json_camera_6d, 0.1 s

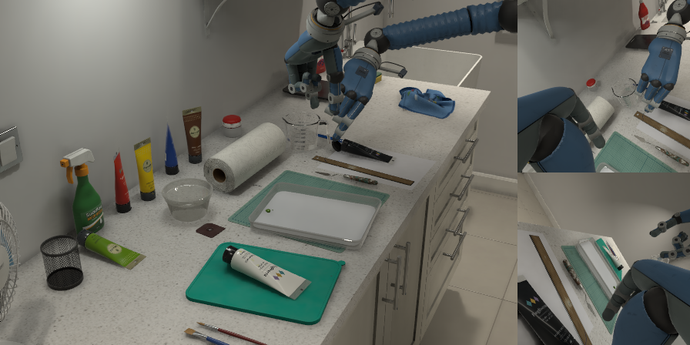R 245 -126 2112, -43 85 30, -20 24 -95, 36, tips 27 32 197, 26 119 200, 11 70 119, -18 65 106. L 166 -179 1783, 17 91 37, 50 24 -83, 38, tips 26 -31 198, 27 -119 200, 11 -70 120, -19 -65 107. Camera 938, -2 -89 -45
{"right": {"position": [0.245, -0.126, 2.112], "rotation": [0.882, 0.466, -0.068, -0.199, 0.238, -0.951], "gripper": 0.036, "thumb": [0.027, 0.032, 0.197], "index": [0.026, 0.119, 0.200], "middle": [0.011, 0.070, 0.119], "ring": [-0.018, 0.065, 0.106]}, "left": {"position": [0.166, -0.179, 1.783], "rotation": [0.847, -0.330, 0.417, 0.503, 0.241, -0.830], "gripper": 0.038, "thumb": [0.026, -0.031, 0.198], "index": [0.027, -0.119, 0.200], "middle": [0.011, -0.070, 0.120], "ring": [-0.019, -0.065, 0.107]}}

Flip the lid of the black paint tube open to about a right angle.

{"right": {"position": [0.242, -0.121, 2.114], "rotation": [0.878, 0.474, -0.067, -0.206, 0.248, -0.947], "gripper": 0.036, "thumb": [0.026, 0.031, 0.197], "index": [0.026, 0.118, 0.200], "middle": [0.011, 0.070, 0.119], "ring": [-0.018, 0.065, 0.106]}, "left": {"position": [0.166, -0.179, 1.783], "rotation": [0.847, -0.332, 0.416, 0.502, 0.240, -0.831], "gripper": 0.037, "thumb": [0.026, -0.031, 0.198], "index": [0.027, -0.119, 0.200], "middle": [0.010, -0.070, 0.120], "ring": [-0.018, -0.065, 0.106]}}
